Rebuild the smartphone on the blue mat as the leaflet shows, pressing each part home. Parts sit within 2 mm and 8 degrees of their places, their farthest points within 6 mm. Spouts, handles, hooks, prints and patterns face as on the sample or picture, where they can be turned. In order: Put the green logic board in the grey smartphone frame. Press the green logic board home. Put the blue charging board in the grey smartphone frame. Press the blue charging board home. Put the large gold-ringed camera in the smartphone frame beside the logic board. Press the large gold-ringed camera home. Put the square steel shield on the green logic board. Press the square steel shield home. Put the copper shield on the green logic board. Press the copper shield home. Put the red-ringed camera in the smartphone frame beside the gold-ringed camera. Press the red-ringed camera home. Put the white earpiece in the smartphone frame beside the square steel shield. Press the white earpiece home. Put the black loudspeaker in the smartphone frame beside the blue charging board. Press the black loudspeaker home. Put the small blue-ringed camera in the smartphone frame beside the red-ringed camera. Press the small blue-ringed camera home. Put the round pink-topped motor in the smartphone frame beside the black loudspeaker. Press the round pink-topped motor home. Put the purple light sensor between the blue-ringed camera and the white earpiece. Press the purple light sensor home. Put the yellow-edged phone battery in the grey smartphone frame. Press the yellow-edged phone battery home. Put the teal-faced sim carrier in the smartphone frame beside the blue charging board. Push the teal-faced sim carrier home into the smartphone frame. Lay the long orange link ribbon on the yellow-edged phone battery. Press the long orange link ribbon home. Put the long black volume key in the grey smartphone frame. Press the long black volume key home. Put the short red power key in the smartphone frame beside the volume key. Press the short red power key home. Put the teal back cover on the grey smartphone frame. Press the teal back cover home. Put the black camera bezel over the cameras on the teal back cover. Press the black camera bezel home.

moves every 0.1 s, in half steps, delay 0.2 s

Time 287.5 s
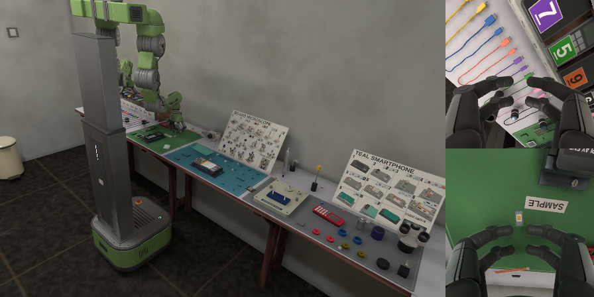C526 R433696698505600508415500552017t519483631i518516631m482517631r482484631e413621618 L326666779500600500597500525018t519517631i518483631m482483631r482517631e334611703

hold
R501508498500498500500
R501516498500496500500
R501522498500494500500
R501520498
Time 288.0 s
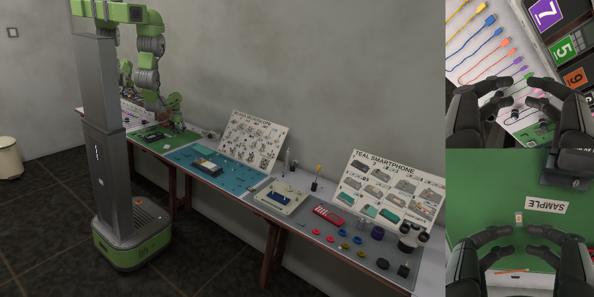C526 R433697698505600508414500552017t519483631i518516631m482517631r482484631e414621618 L326666779500600500597500525018t519517631i518483631m482483631r482517631e334611703

R501518498
R499512497
R499506497
hold
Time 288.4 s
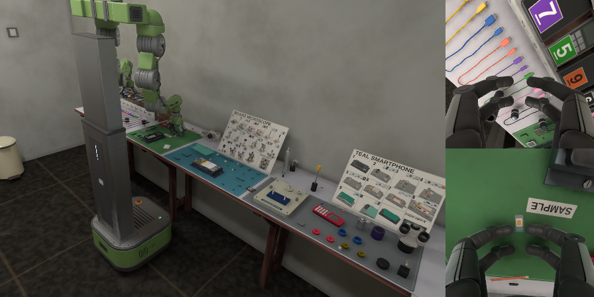C526 R433701698505600508413501550017t519483631i518516631m482517631r482484631e414621619 L326666779500600500597500525018t519517631i518483631m482483631r482517631e334611703

hold
Rt500506500i500495500m500495500r500505500
hold
Rm500495500r500505500
Rt500503501i500495501m500495500r500505500
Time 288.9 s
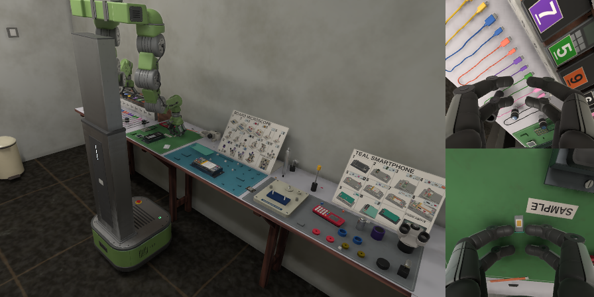C526 R433702698505600508413500550012t519486630i518514630m482515631r482485631e414621620 L326666779500600500597500525018t519517631i518483631m482483631r482517631e334611703

Rt500498500i500500501m500495500r500505500
Rm500495500r500505500
Rm500495500r500505500
Rt500502499i500497498m500498498r500502498
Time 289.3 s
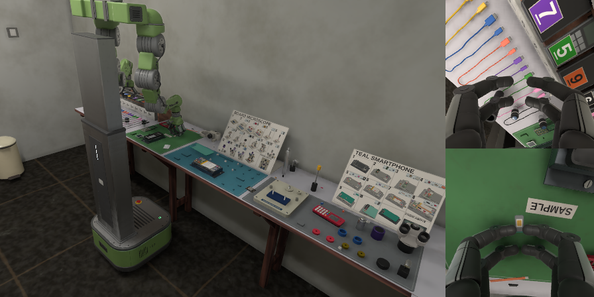C526 R433702698505600508413500550008t519488631i518512631m482509631r482491631e414621620 L326666779500600500597500525018t519517631i518483631m482483631r482517631e334611703

Rt500505498i500493497m500496496r500504496
Rt500507497i500490495m500493494r500507494
Rm500493496r500507496
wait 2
R501496498i500491496m500495497r500505497
R502490496t500505498m500495498
R504482497i500492497m500496498r500504498
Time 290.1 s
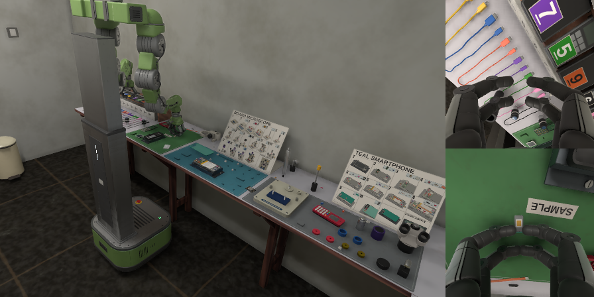C526 R433702698505600508413500550007t519488630i518511630m482506629r482494629e414621620 L326666779500600500597500525018t519517631i518483631m482483631r482517631e334611703

R506474497
R514466494502508501500i500493496
R528460490500518500500
R555454482500536500500t500504497
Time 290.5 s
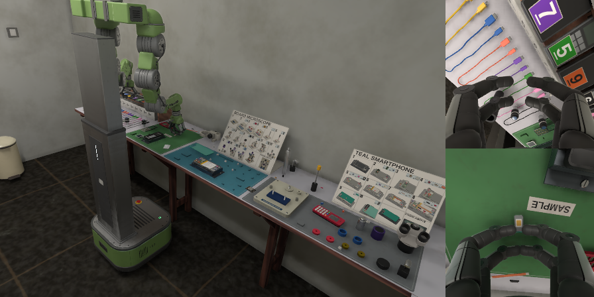C526 R433699698505600508413500550007t519488631i518511631m482506629r482494629e414621619 L326666779500600500597500525018t519517631i518483631m482483631r482517631e334611703

R580446477500554500500m500497498r500503498
R597450470500570500500
R603456469498580499500i500494496
R601462463498584499500e518488521
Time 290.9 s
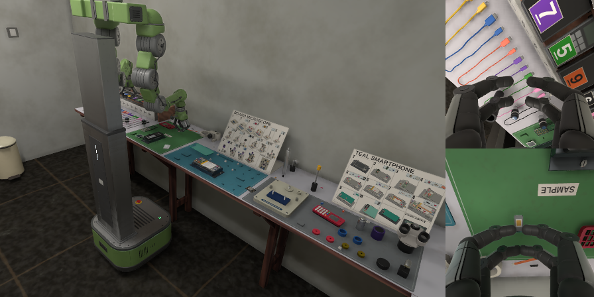C526 R444689695507600507427500569007t519488631i518511631m482506629r482494629e414620618 L326666779500600500597500525018t519517631i518483631m482483631r482517631e334611703

R597464459498586499500e521486520
R592464451498586499500
R589462448498586499500
R588460440498586499500
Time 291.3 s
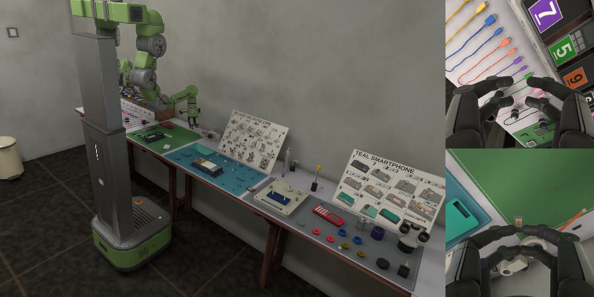C526 R464681688509600502476500597007t519488631i518511631m482506629r482494629e417618621 L326666779500600500597500525018t519517631i518483631m482483631r482517631e334611703

R589458434498584499500
R590456421498576499500
R589458409498566499500
R582466396498542499500
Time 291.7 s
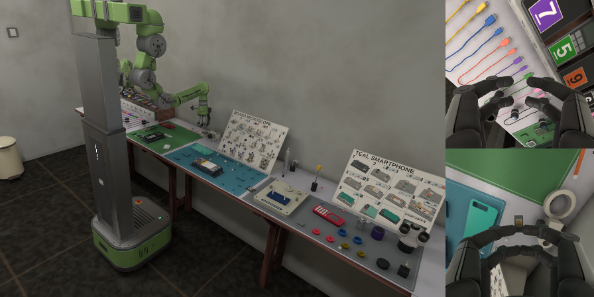C526 R482673676508600497536500593007t519488631i518511631m482506629r482494629e422616624 L326666779500600500597500525018t519517631i518483631m482483631r482517631e334611703

R573476387498518499500
R563490377
R554500372
R543510369
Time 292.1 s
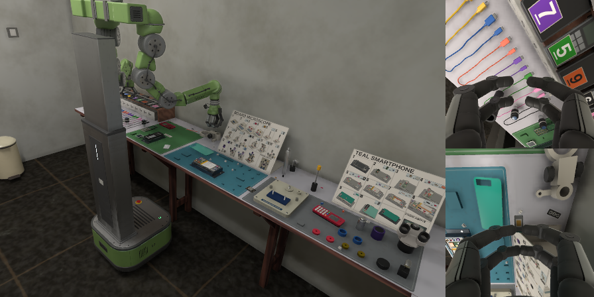C526 R500666656507600494564500577007t519488631i518511631m482506629r482494629e428614623 L326666779500600500597500525018t519517631i518483631m482483631r482517631e334611703

R534516368
R528522366
R524526365e509496475
R518530367
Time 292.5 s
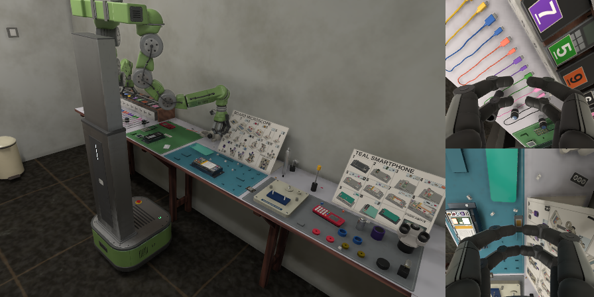C526 R509668630506600494564500577007t519488631i518511631m482506629r482494629e430614618 L326666779500600500597500525018t519517631i518483631m482483631r482517631e334611703

R514532367
R508536366
R502542368
R496548371
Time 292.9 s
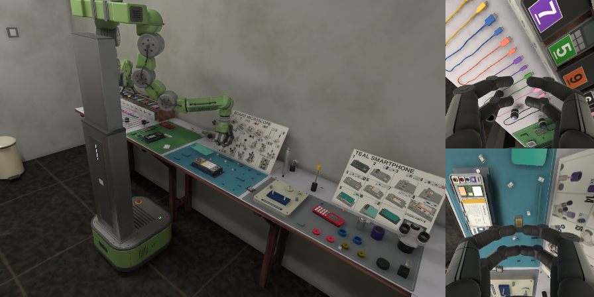C526 R514673603506600494564500577007t519488631i518511631m482506629r482494629e433614613 L326666779500600500597500525018t519517631i518483631m482483631r482517631e334611703

R490552377
R488556394
R490556416
R493552444
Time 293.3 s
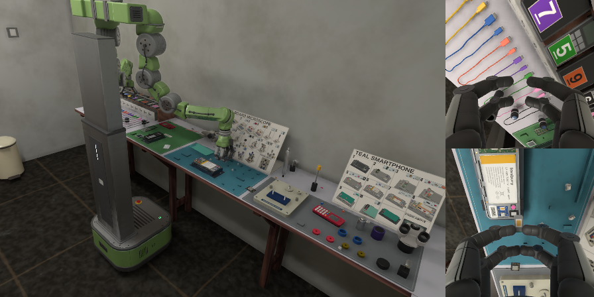C526 R513683577506600494564501577007t519488631i518511631m482506629r482494629e437615606 L327666779500600500597500525018t519517631i518483631m482483631r482517631e334611703

R495546470
R495528493
R494510503
R493500505
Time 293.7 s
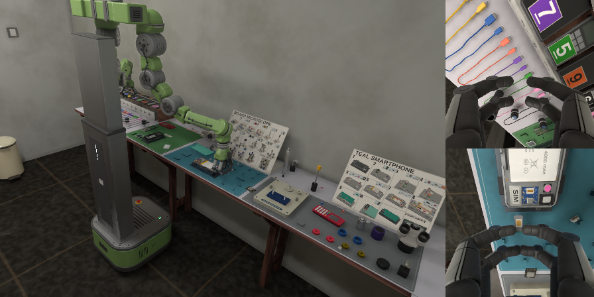C526 R512693564506600494564501577007t519488631i518511631m482506629r482494629e440616601 L327666779500600500597500525018t519517631i518483631m482483631r482517631e334611703

R494498503
R495498502
hold
hold
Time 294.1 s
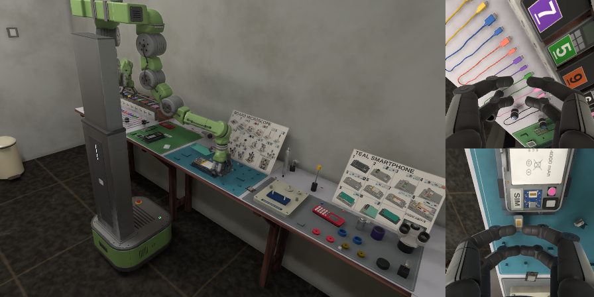C526 R511695564507600493564501577007t519488631i518511631m482506629r482494629e439616602 L327666779500600500597500525018t519517631i518483631m482483631r482517631e334611703

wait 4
R497500501
hold
hold
R498498499
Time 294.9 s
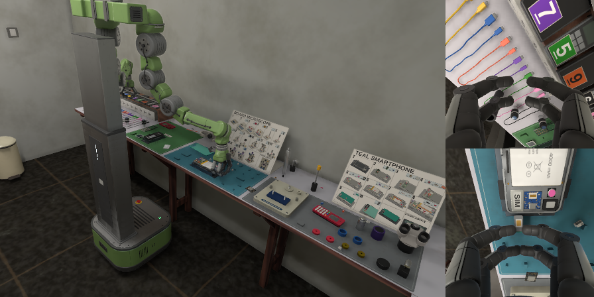C526 R511695565507600493564501577007t519488631i518511631m482506629r482494629e439616602 L327666779500600500597500525018t519517631i518483631m482483631r482517631e334611703

hold
R495498502
R475500518
R455500533
R463498528
R479496514502500501500
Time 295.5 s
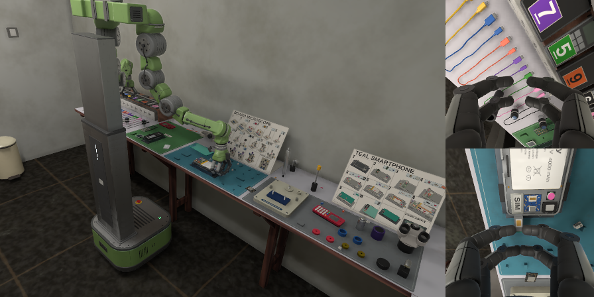C526 R509695566507600493564501577007t519488631i518511631m482506629r482494629e437617603 L327666779500600500597500525018t519517631i518483631m482483631r482517631e334611703

R482502513
R483504511t500502500i500494497m500496498r500504498
hold
hold
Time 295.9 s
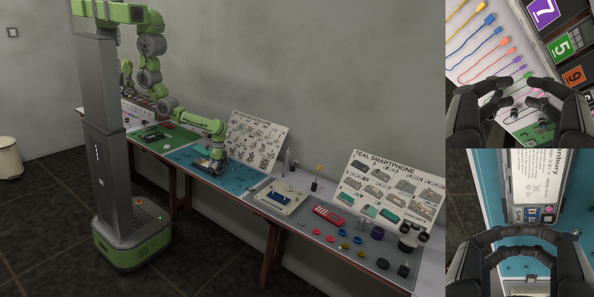C526 R507694568508599493564501577002t519492628i518509630m482506629r482494629e432618605 L327665779499600500597501525018t519517631i518483631m482483631r482517631e334611703

Rt500501500m500495498r500505498
hold
R496496500500500500500
Rt500501500i500494497
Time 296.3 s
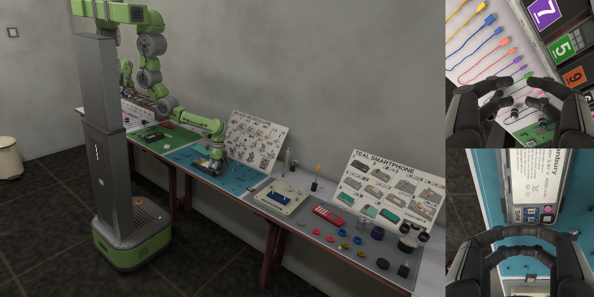C526 R507694568508599493564501577000t519493629i518509631m482506629r482494629e433618605 L327665779500600500597500525018t519517631i518483631m482483631r482517631e334611703

Rm500495498r500505498
hold
hold
R515500485504500505500t500500501i500499500m500497499r500503499
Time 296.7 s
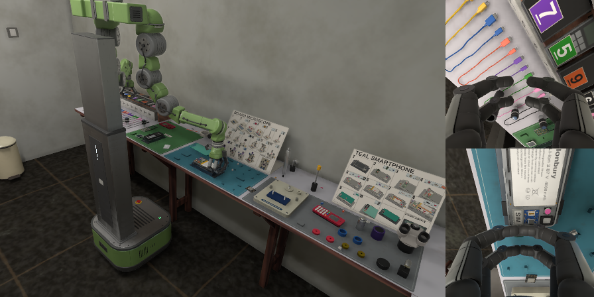C526 R506693569508599492564501577000t519493629i518506630m482506630r482494630e433618605 L326666779500600500597500525018t519517631i518483631m482483631r482517631e334611703

R527502476510500510500m500498499r500502499
R532504469513500514500i500499499
R525510475513500514500
R514506482509500509500t500501499
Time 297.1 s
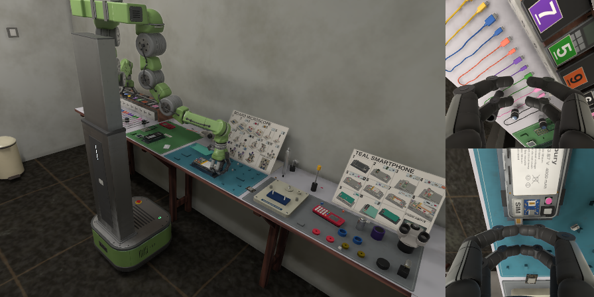C526 R509694566503600497564500577000t519492630i518506630m482506630r482494631e438616602 L326666779500600500597500525018t519517631i518483631m482483631r482517631e334611703

R503500495
Ri500498499
hold
hold
